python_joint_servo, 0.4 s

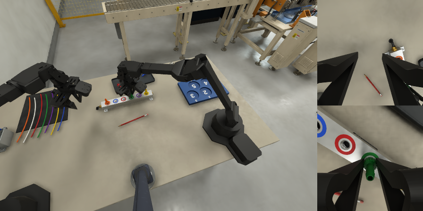R joints 47 41 62 0 78 -166, 424 -79 48, 0 0 -100, 55 -83 0, 19. L joints 43 16 82 0 81 -78, 378 167 154, 0 -1 -100, 85 -52 1, 38. Camera -94 -29 657, 52 -23 -82, -40 -92 0
right.servo_j([0.822, 0.713, 1.074, -0.002, 1.354, -2.905])
right.gripper.move(0.019)
left.servo_j([0.757, 0.280, 1.430, 0.007, 1.419, -1.366])
left.gripper.move(0.038)

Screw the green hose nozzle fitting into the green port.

right.servo_j([0.822, 0.713, 1.074, -0.002, 1.354, -2.374])
right.gripper.move(0.014)
